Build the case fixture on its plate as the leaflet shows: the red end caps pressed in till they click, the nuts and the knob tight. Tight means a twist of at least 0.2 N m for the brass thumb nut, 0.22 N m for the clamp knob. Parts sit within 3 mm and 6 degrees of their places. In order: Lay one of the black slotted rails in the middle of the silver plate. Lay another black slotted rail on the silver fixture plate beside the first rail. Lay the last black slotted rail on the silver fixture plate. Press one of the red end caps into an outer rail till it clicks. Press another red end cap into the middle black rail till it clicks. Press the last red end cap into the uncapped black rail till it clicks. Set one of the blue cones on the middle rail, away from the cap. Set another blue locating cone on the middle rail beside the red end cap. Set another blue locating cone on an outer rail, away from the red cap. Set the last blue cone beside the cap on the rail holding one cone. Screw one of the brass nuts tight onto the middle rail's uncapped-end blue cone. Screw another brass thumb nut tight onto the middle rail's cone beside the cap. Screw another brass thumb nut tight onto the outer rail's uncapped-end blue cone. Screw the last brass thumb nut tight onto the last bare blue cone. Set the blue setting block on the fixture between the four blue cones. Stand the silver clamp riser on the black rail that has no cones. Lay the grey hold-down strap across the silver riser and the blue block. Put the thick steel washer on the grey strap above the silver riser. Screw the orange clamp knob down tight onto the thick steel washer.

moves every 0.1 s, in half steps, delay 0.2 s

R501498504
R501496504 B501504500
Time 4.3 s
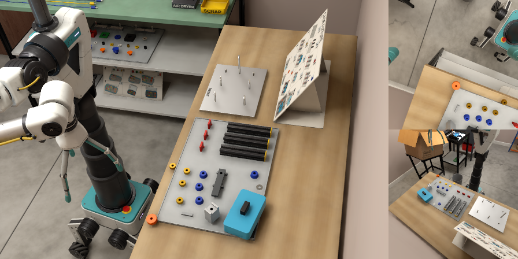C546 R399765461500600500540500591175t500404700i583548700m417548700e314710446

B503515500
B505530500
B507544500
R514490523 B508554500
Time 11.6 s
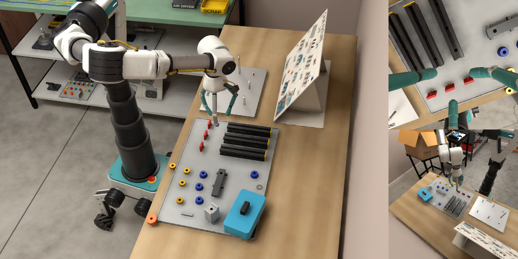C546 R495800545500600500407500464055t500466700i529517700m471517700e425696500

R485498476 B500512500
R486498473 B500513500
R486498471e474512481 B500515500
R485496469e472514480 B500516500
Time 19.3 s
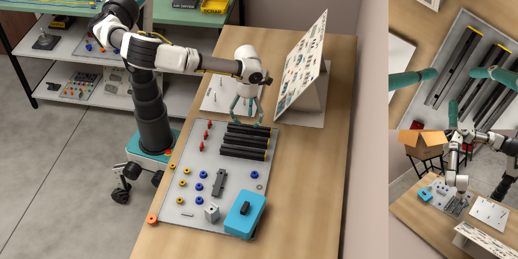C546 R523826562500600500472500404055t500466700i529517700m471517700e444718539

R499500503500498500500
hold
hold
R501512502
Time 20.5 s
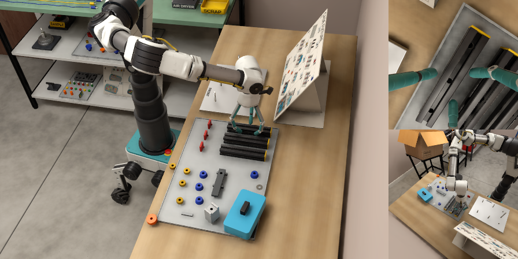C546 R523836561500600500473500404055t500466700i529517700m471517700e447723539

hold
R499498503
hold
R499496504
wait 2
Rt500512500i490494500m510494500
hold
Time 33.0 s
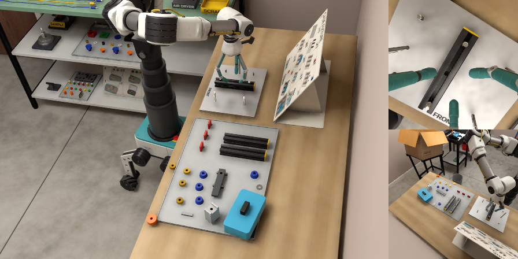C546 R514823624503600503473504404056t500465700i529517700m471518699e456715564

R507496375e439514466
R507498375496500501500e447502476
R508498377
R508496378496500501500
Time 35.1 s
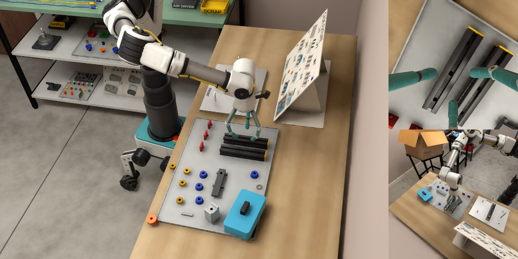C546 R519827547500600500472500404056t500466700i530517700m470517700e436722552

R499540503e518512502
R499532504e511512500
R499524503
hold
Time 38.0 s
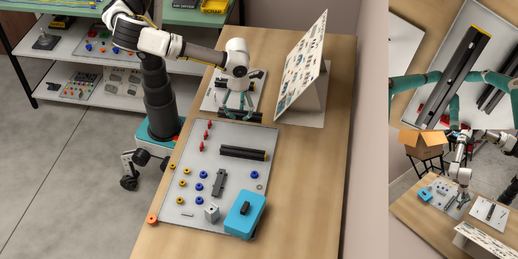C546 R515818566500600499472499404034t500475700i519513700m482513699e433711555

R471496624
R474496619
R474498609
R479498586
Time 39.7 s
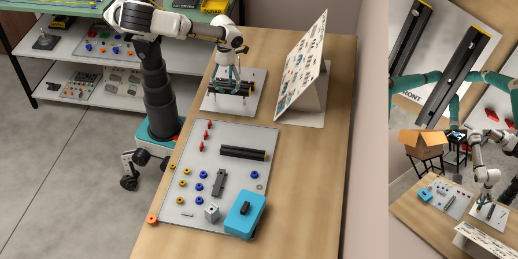C546 R506821603503600500472501404034t500475700i519513700m481513699e439702562

R499510503
R499510503
R499512503
R499512503
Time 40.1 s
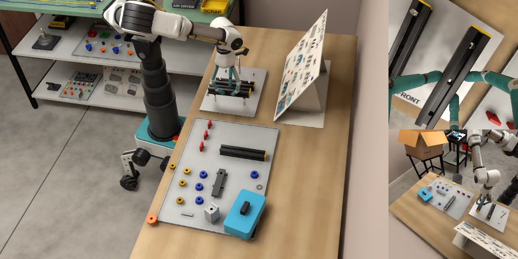C546 R507823603503600500472501404034t500475700i519513700m481513699e440703562

R499512503
R499510503
R499510503
R499510503
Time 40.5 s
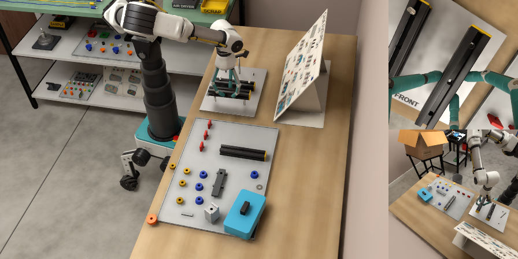C546 R507825603503600500472501404034t500475700i519513700m481513699e441704562

R499510503
R499510503
R499510504
R499510504
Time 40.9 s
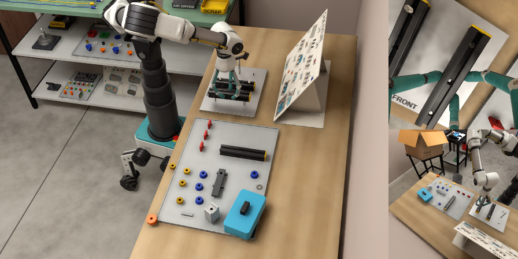C546 R506828603503600500472501404034t500475700i519513700m481513699e443705562

R499510503
R499510503
R499512503
R499512503
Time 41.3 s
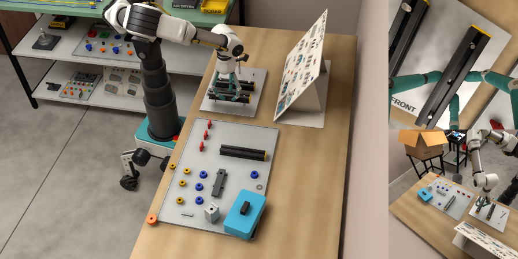C546 R507830603503600500472501404034t500475700i519513700m481513699e444706562

R499512503
R499510503
R499510503
R499510503
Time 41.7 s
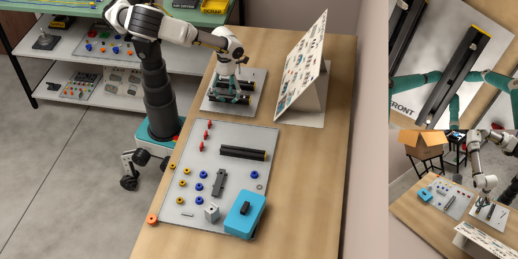C546 R506833603503600500472501404034t500475700i519513700m481513699e445707562

R499510503
R499510503
R499510503
hold
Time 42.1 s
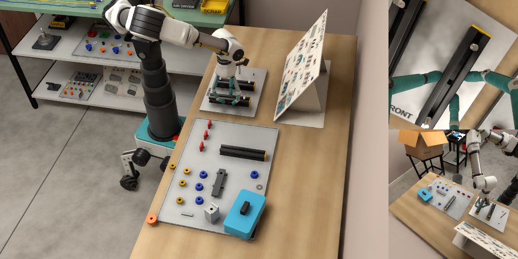C546 R507835603503600500472501404034t500475700i519513700m481513699e446708562

R499496503
hold
hold
hold
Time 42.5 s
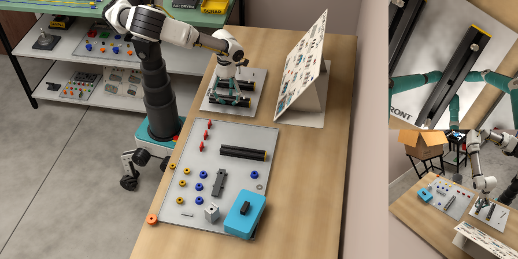C546 R507836603503600500472501404034t500475700i519513700m482513699e447708562

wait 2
Rt500502499i500499499m499499500
Rt500501500i500499500m500499500
Rt500499500i501500500m499500500
Ri501500500m499500500
Rt500499500i502500500m498500500
R499496503t500498500i502501500m498501500
R499482503t500495500i506503500m494502500
R500466500t500492499i509504499m490504500
R503448484t500494499i507503499m492503500
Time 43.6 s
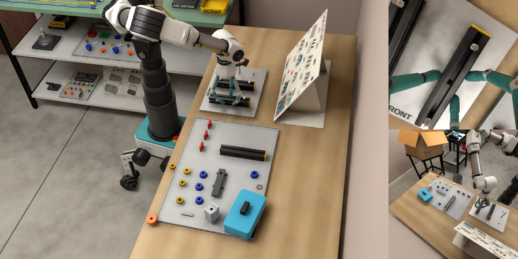C546 R507835603503600500472501404040t500472701i522514700m479514699e446708562

R503442461t500498499m496501500
R507456428501500502500i501500500
R510478401
R514494387
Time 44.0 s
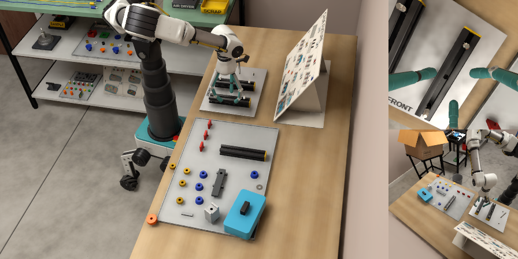C546 R507828600503600500472501404057t500465700i530518699m470518699e441706561

R514498383
R514498383498500501500
R514498381
R514498381
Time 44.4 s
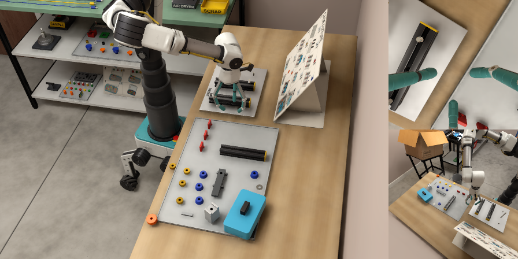C546 R509826581502600501473502404056t500466699i530518699m470517699e433710556

R514496381498498501500
R514496383e497534486
R512498383499500503500e506538487
R512498390e511538490
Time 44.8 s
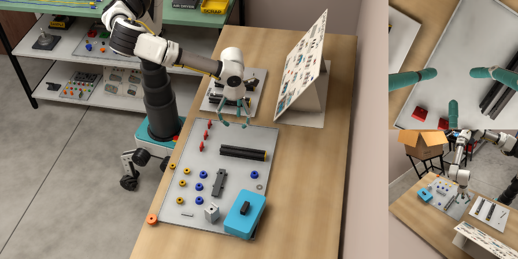C546 R512826559502600501473502404056t500466699i530518699m470517699e430715553

R511498399498500501500
R508502425
R505508454
R504506480
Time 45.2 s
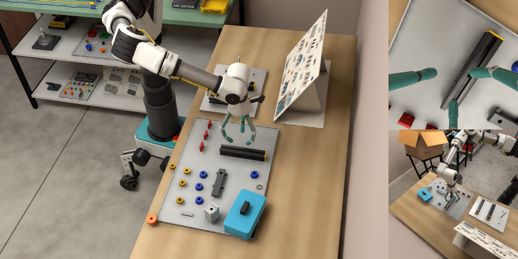C546 R514826539500600501473502404056t500466699i530518699m470517699e431720551

hold
hold
R499496503498500501500
hold
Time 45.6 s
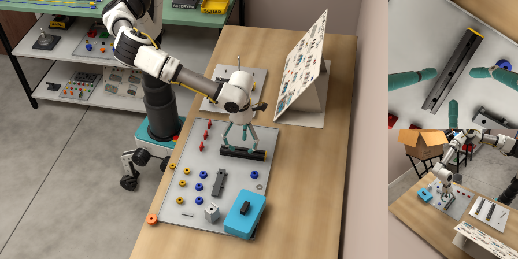C546 R515827533500600501473501404056t500466699i530518699m470517699e433722551

R499500503
R497514503
R497530503
R497540503
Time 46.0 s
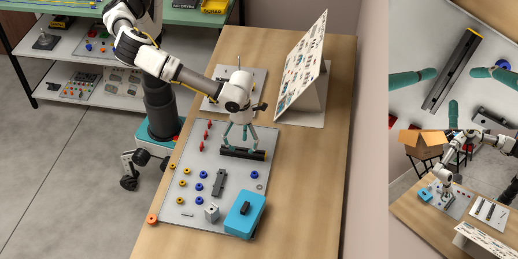C546 R515828532500600500473500404056t500466699i530518699m470517699e433722551

R499540503
R497532503
R497522503
R497512503
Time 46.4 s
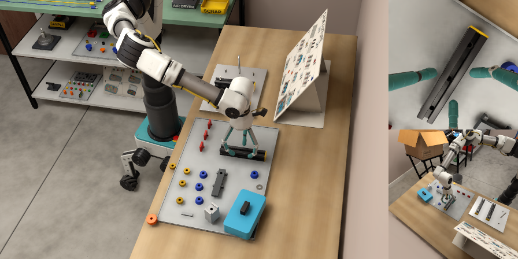C546 R515835532500600500473500404056t500466699i530518699m470517699e435725551

hold
hold
R499498503
hold
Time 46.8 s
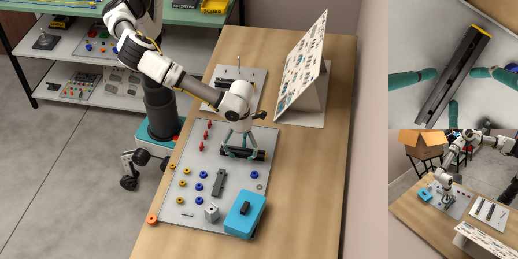C546 R515837532500600500473500404056t500466699i530518699m470517699e435726551

Rt500512500i489493500m510494500
hold
hold
Rt500508500i495497500m505497500
Rt500512499i495495500m506495500
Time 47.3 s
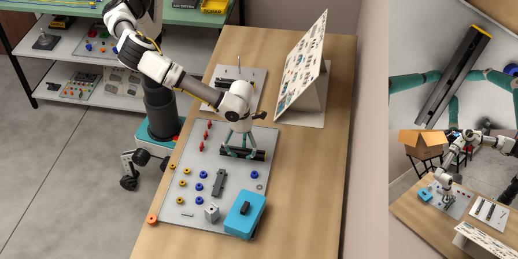C546 R515837532500600500473500404039t500473700i522513700m478513700e435726551

Rt500515498i493493499m507493499
Rt500518496i493490498m508491498
Rt500518495i492488496m508489497
Rt500516495i493487496m508487496
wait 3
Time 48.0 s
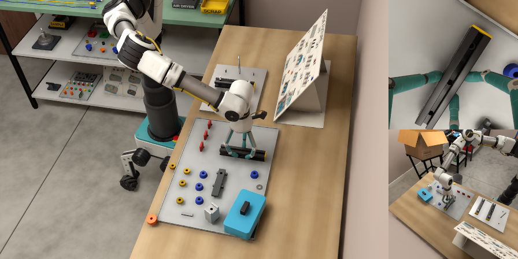C546 R515837532500600500473500404034t500475701i519513700m481512700e435726551

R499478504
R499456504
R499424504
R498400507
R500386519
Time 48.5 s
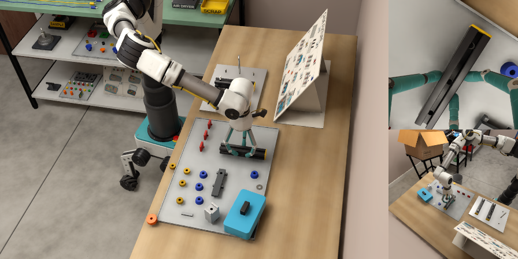C546 R515833532500600500473500404034t500475701i519512700m481512700e434725551

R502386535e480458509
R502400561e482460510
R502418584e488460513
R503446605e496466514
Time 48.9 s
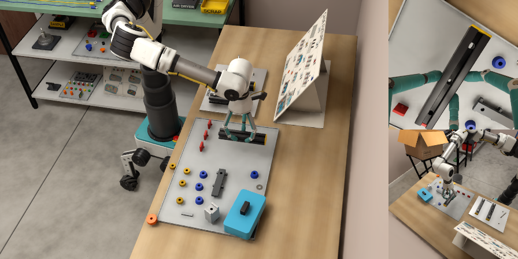C546 R515815536501600500473500404034t500475701i519512700m481512700e431717552

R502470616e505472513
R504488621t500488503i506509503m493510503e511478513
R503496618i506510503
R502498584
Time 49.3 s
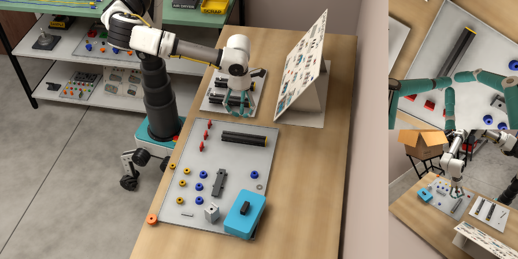C546 R516806553500600500473500404010t500491696i513501697m488501697e429710555

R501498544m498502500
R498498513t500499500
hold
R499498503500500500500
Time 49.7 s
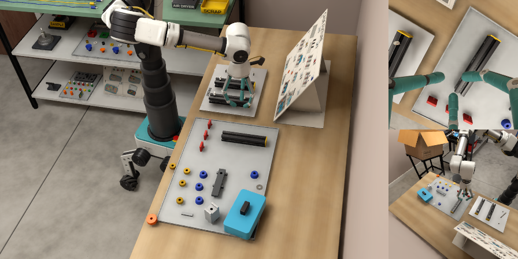C546 R516806567500600500473500404030t500478700i519511700m481511700e431706557

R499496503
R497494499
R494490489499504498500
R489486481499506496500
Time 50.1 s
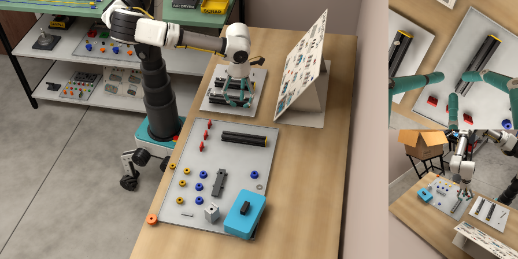C546 R516806567500600500473500404031t500478699i519511700m481511699e431706557

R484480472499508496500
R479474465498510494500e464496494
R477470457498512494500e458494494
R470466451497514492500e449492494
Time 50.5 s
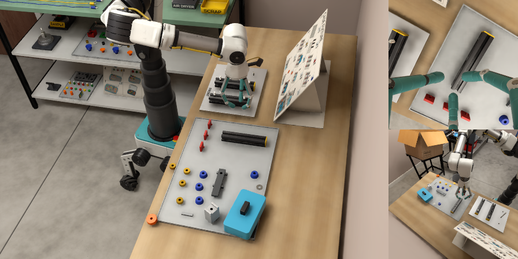C546 R515804562502600499470500405031t500478699i519511700m481511699e428706557

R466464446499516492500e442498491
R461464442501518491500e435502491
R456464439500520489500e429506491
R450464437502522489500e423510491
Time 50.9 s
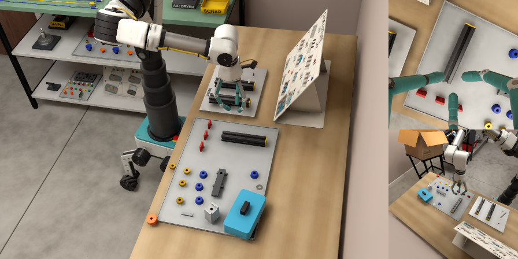C546 R510798553507600499461501408031t500478699i519511700m481511699e419704556

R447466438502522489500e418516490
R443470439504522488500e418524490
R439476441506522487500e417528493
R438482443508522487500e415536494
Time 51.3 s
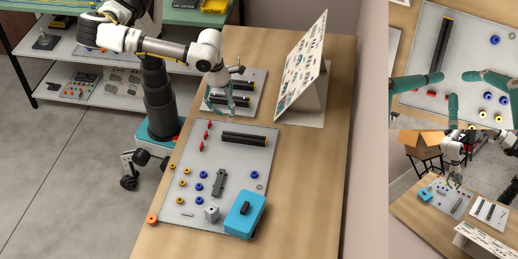C546 R502792541514599499450506414031t500478699i519511700m481511699e406705554

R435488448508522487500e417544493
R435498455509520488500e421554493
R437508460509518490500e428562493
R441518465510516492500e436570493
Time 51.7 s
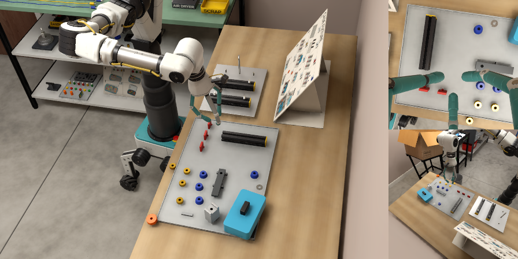C546 R491790531523597502440515422031t500478699i519511700m481511699e390711553

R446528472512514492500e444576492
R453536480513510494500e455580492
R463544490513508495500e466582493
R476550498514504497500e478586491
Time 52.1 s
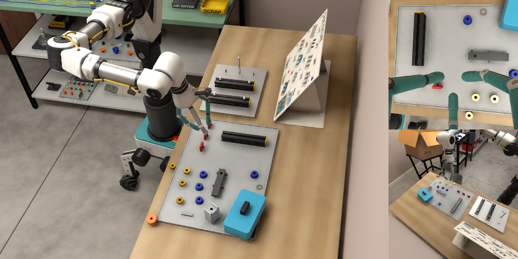C546 R482793525529596506434525429031t500478699i519511700m481511699e378722552

R488554508514502497500e490592489
R503554520514498497500e502594487
R517554530512494498500e515592488
R532550538512490498500e527588486
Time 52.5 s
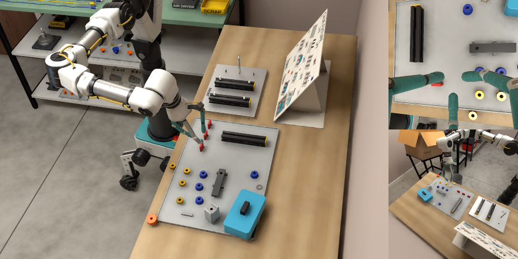C546 R478802524532594514433532434031t500478699i519511700m481511699e373737551

R543546544510486499500e542580486
R555536549508484497500e550572487
R561530555506482500500e561564487
R567524557504480501500e570558488
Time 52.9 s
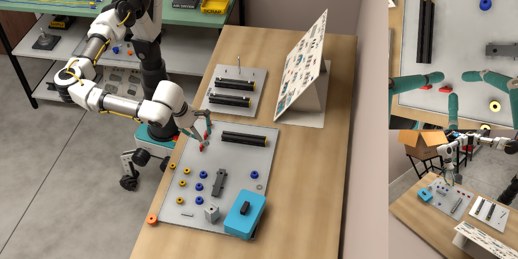C546 R484812531532592523437538432031t500478699i519511700m481511699e377752548

R567518557501480502500e573544490
R566514555498478505500e575532491
R562508550494478506500e580522491
R559502547492476507500e582512493
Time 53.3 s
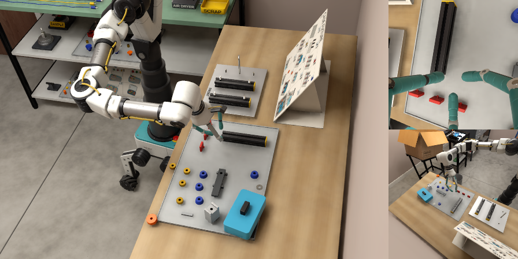C546 R495816541528592528446540426031t500478699i519511700m481511699e388762546

R552498541488478508500e576502495
R549494536484478510500e577494496
R542490530482480510500e573488498
R540486524483482512500e568482500
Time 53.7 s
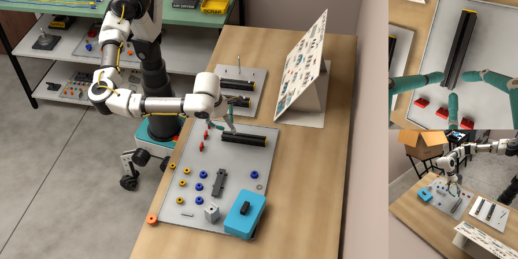C546 R505818549520594527455533417031t500478699i519511700m481511699e402765545

R534484520482484510500e564480501
R531480517481484511500e560478502
R527478512480486509500e556478504
R524476509482488508500e550472504
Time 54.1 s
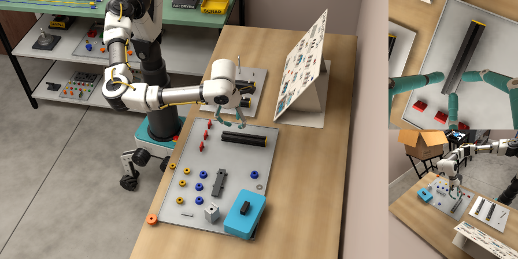C546 R511816552510598519463521410031t500478699i519511700m481511699e415762545

R521476505484490508500e542474504
R519476506484490508500e534478505
R514478504486492507500e529480505
R512480504487494505500e525482504
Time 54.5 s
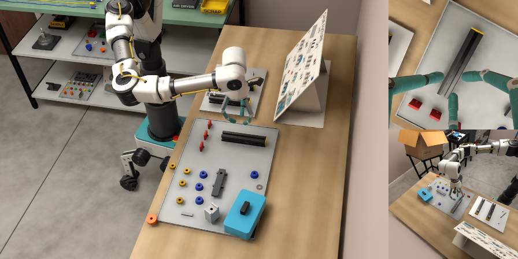C546 R515813552504600509469509405031t500478699i519511700m481511699e424757546

R509482501491496503500e516486503
R507486502492498503500e511488502
hold
hold
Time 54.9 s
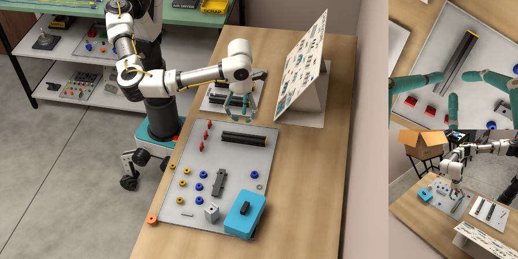C546 R517810552501600501472501404031t500478699i519511700m481511699e429754546

R499496503
hold
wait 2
R499514503500498500500t500498500i502501500m498501500
R499532504t500492500i507504500m493504500
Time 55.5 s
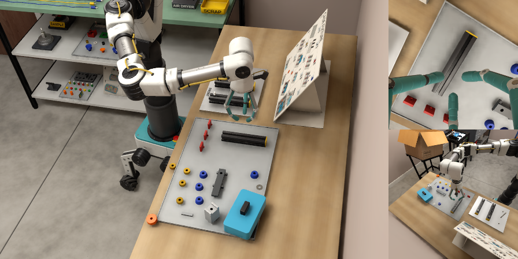C546 R518809552500600500472500404031t500478699i519511700m481511699e430753547

R497558503t500487500i512507500m489507500
R497572503t500484500i514509500m486508500
R497570503t500483500i515509500m485509500
R499552503t500483500i515509500m484509500
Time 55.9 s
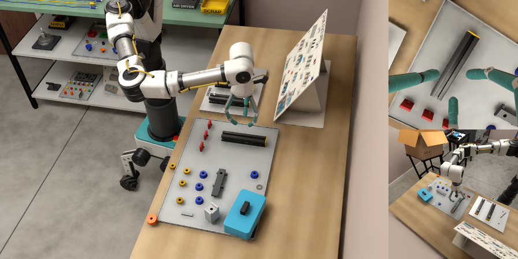C546 R518816552500600500473500404051t500467700i527516700m473516699e430755547

R499528503t500483500i516509500m484509500
Rt500483500i516509500m484509500
Rt500483500i516509500m485509500
Rt500483500i515509500m485509500
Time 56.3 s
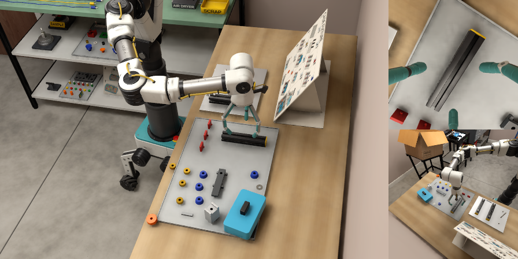C546 R518825552500600500473500404096t500445700i547527700m453527700e429759547

Rt500483500i515509500m485509500
Rt500483500i515508500m485509500
Rt500483500i515508500m485509500
R499496504t500484499i515508499m485508499
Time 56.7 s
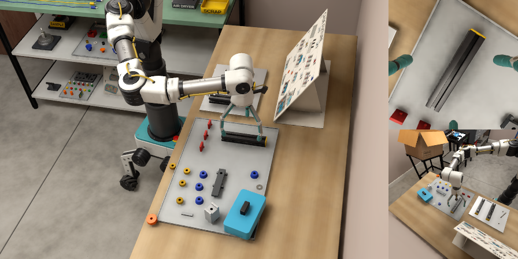C546 R518825552500600500473500404141t500423700i566539700m434539700e429759547

hold
Rt500495500
hold
R499496503
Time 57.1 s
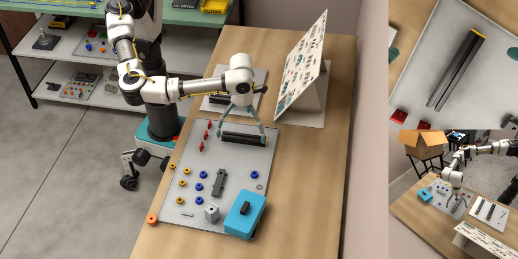C546 R518825552500600500473500404175t500404699i584548699m416548699e429759547

hold
Rm500500501
Rt500502499i511507495m489506496
Rt500517504m489507495
Rt500521506
Rt500521505m497502498
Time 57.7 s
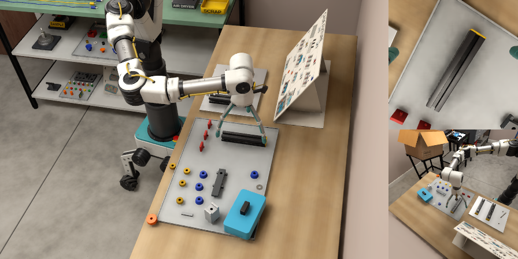C546 R518825552500600500473500404175t500405699i589552697m411551697e429759547

Rt500522503
Rt500522503
Rt500522501
Rt500522500
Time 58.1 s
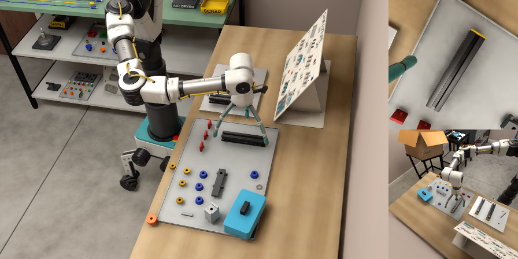C546 R518825552500600500473500404175t500435706i595555694m405555694e429759547

Rt500522499
Rt500521498
Rt500521497
Rt500521496
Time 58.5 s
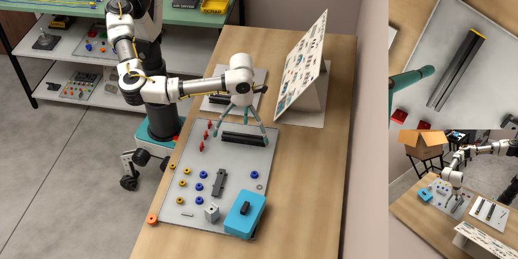C546 R518825552500600500473500404157t500464706i595555694m405555694e429759547

Rt500520495
Rt500520494
R500500506496498501500t500520493
R503506514491498503500t500519492
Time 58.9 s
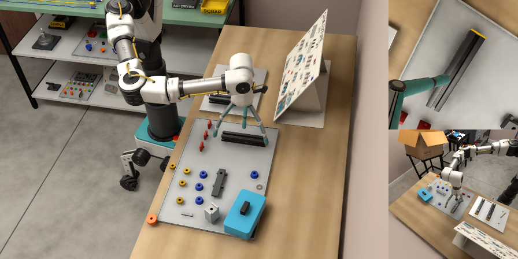C546 R518825552500600500473500404139t500491701i595555694m405555694e429759547

R505514526480500505500t500519491
R509524537469500509500t500518490
R512532547461500509500t500517489
R514538552455500511500t500517488
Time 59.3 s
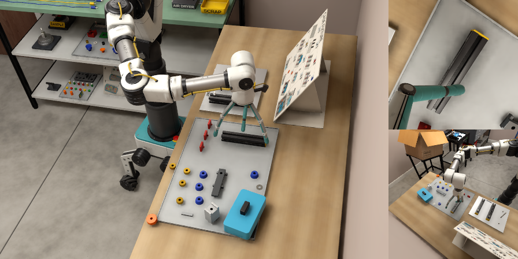C546 R518827553498600493474493404144t500516690i595555694m405555694e431759547

R515540554455500511500t500516488
R514540552456500513500t500515487
R511538545462500511500t500514487
R507538533467500509500t500510488
